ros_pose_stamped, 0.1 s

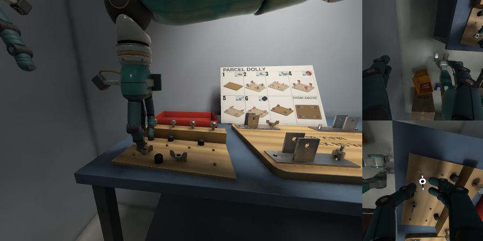R 431 129 52, 6 1 -100, 98 18 7, 24, tips 0 -21 145, 12 20 147, -12 19 146. L 368 361 199, 0 1 -100, 0 -100 -1, 126, tips 0 75 145, 12 -74 147, -12 -74 147. Base. Camera 190 12 156, 96 12 -25, 13 -99 0
right_pose: {position: {x: 0.4308, y: 0.1287, z: 0.0517}, orientation: {x: 0.640, y: 0.768, z: 0.025, w: 0.021}}
right_gripper: {position: 0.0240}
right_thumb: {thumb_x: 0.0000, thumb_y: -0.0214, thumb_z: 0.1453}
right_index: {index_x: 0.0115, index_y: 0.0200, index_z: 0.1468}
right_middle: {middle_x: -0.0115, middle_y: 0.0193, middle_z: 0.1465}
left_pose: {position: {x: 0.3678, y: 0.3613, z: 0.1995}, orientation: {x: -1.000, y: 0.000, z: -0.002, w: 0.003}}
left_gripper: {position: 0.1261}
left_thumb: {thumb_x: 0.0000, thumb_y: 0.0751, thumb_z: 0.1454}
left_index: {index_x: 0.0115, index_y: -0.0740, index_z: 0.1466}
left_middle: {middle_x: -0.0115, middle_y: -0.0740, middle_z: 0.1466}
base: {forward: 0.0000, left: 0.0000, turn_left: 0.000}

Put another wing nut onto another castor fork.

right_pose: {position: {x: 0.4309, y: 0.1277, z: 0.0297}, orientation: {x: 0.639, y: 0.769, z: 0.025, w: 0.021}}
right_gripper: {position: 0.0247}
right_thumb: {thumb_x: 0.0000, thumb_y: -0.0224, thumb_z: 0.1453}
right_middle: {middle_x: -0.0115, middle_y: 0.0204, middle_z: 0.1464}
left_pose: {position: {x: 0.3680, y: 0.3613, z: 0.1994}, orientation: {x: -1.000, y: 0.000, z: -0.002, w: 0.004}}
base: {forward: 0.0002, left: -0.0002, turn_left: 0.000}
